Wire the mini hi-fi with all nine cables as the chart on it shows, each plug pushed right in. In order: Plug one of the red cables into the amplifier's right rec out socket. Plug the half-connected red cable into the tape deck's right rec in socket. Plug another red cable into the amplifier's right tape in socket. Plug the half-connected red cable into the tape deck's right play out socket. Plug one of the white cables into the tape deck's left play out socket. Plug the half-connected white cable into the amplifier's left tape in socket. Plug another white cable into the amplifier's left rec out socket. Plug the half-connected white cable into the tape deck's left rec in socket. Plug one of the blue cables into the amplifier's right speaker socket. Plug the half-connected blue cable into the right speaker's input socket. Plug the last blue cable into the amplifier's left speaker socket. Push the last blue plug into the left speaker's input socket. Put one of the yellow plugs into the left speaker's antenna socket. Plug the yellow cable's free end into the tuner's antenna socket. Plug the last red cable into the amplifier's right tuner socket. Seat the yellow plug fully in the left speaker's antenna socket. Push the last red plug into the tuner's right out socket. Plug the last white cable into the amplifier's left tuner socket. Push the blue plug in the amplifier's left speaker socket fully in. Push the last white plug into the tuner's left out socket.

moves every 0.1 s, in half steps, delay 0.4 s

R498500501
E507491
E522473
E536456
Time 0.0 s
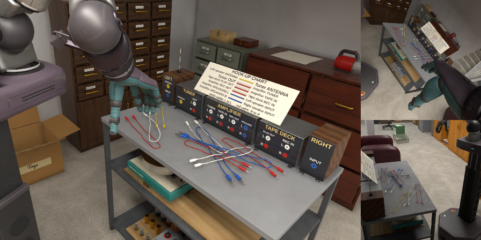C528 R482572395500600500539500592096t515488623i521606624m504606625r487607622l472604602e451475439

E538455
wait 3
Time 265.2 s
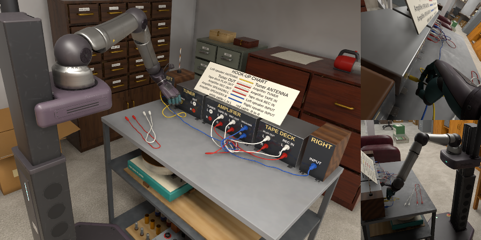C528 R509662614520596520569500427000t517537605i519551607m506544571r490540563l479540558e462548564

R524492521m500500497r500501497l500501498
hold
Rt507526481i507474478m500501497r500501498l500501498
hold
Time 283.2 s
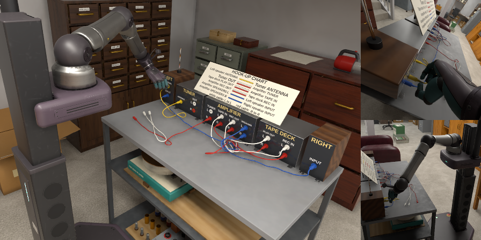C528 R490649633520596520569500427001t517535606i518559608m507544574r490540566l478539560e447549570

R503496500t501510494i502491493m500500498r500500498l501501498
R506492503t503521488i504483486m500500497r500500497l501501497
R507488507t503519489i504484489m500500497r500500497
R513488510t502514493i502488493m500500497r500500497l501501497
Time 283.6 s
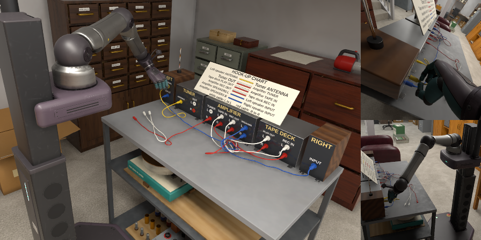C528 R490649634521596520569500427000t517535606i519554608m507544574r490540566l478539560e447550570

R517490514t500501503i500500503m499500503r500500503l500499502
R516494512t500502502i500501502l500499503
R513496510t500498500i500502501
Rt502510493i502490493m500500499r500500499l500501500
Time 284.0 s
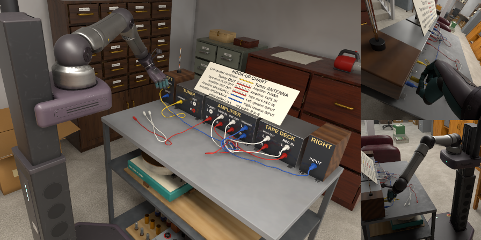C528 R491649634520596520569500427000t518540604i520550605m507544571r490540563l479540557e447550570

Rt503521485i504481485m500500497r500500497l501500498
Rt505527479i506476479l501500497
Rm500500497r500500497l501501497
Rm500500497r500500497l501500497
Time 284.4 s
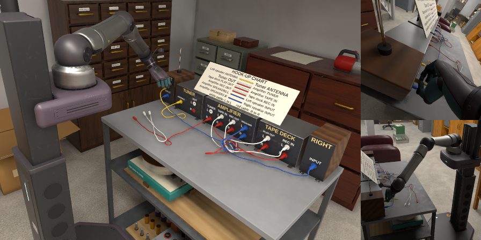C528 R493648637520596520569500427000t517540607i520552608m506544574r490540566l479539559e448553571

Rt505527478i506476478m500500497r500500497l500500498
Rt505526479i506477479m500500497r500500497l500500498
Rt505523481i506479481m500500497r500501497l500501498
Rt504519485i505483486m500500497r500501497l500501498
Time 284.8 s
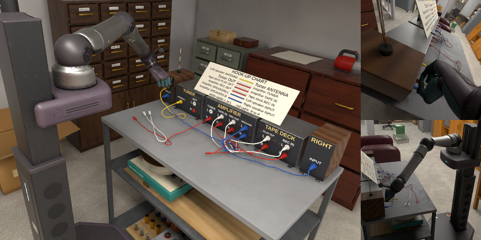C528 R494648637520596520569500427000t517541606i519550607m506544571r490540562l479539556e448553571

Rt503516487i504486488m500500497r500501497l500501498
Rt502513490i503488491m500500497l500501498
Rt502510492i503491493m500500497r500501497l500501498
Rt502507494i502493495
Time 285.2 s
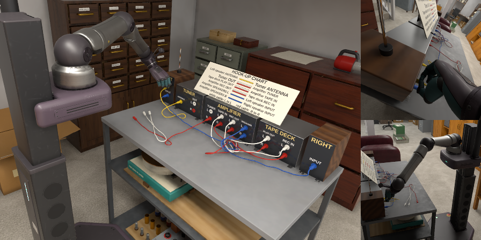C528 R494648637521596520569500427000t517542606i519551607m506544566r490541558l479540553e448553571

Rt501502496i501500497m500500502r500500501l501499501
Rt500492501i499511501m500499505r500499504l501498506
Rt500484501i499518502m500499509r500499508l501498508
Rr500499506l500499505
